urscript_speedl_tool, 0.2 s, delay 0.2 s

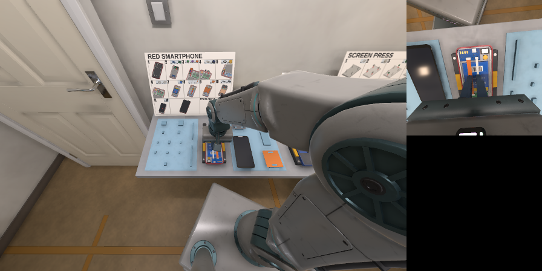R 53 517 302, 0 100 0, -100 0 0, 9. Base. Head 26 55. Camera 552, 0 82 57, 100 0 0

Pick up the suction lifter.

speedl(in_tool([-0.143, 0.048, -0.048, 0.00, 0.00, 0.00]), a=5)
rq_move(171)
set_base([0.000, 0.000, 0.00])
set_head([0.00, 0.00])
